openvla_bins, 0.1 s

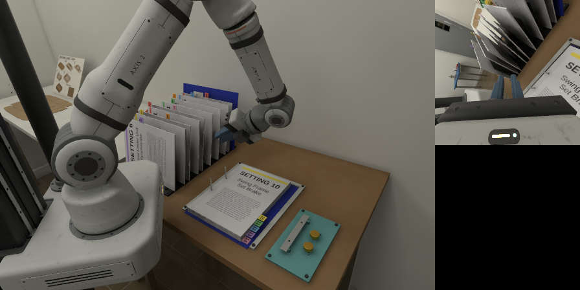R 12 -26 863, -66 28 70, 72 49 48, 14. Base. Camera 609, -8 -87 -49

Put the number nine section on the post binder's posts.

117 118 133 127 123 115 34 128 128 128
